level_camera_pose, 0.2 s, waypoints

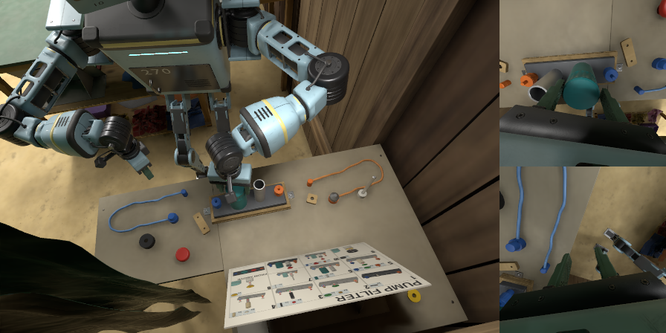R -392 803 437, 0 100 -1, -70 1 71, 44. L -87 760 343, 1 100 -1, -99 1 12, 67. Base. Camera 889, -5 87 48, 100 6 0
R402701359500600499430501571044 L478690336501600499401501512067 B500500500

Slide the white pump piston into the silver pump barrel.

R402701359499600499430500571044 L478682336502600499401502511068
